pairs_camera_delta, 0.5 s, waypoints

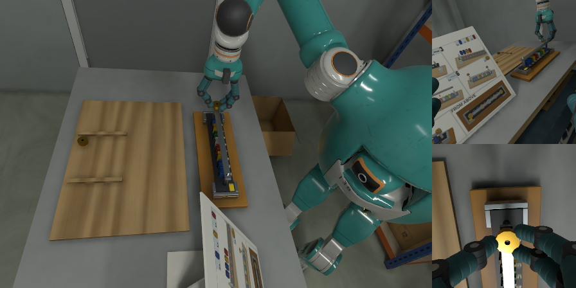R 0 -109 720, -15 62 77, 98 0 20, 14, tips 0 -14 145, 12 19 147, -12 15 146. L 327 244 347, -81 -40 42, 56 -36 75, 126, tips 0 75 145, 12 -74 147, -12 -74 147. Base. Camera 1439, 15 -61 -78

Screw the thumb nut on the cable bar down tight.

R: position x=-1 y=-1 z=+0 rotation rx=-3.8 ry=+15.3 rz=+19.3 grip=-14 thumb thumb_x=+0 thumb_y=+21 thumb_z=-10 index index_x=+0 index_y=-19 index_z=-7 middle middle_x=+0 middle_y=-17 middle_z=-7 | L: position x=+0 y=+0 z=+0 | base forward=+0 left=+0 turn_left=+0.0
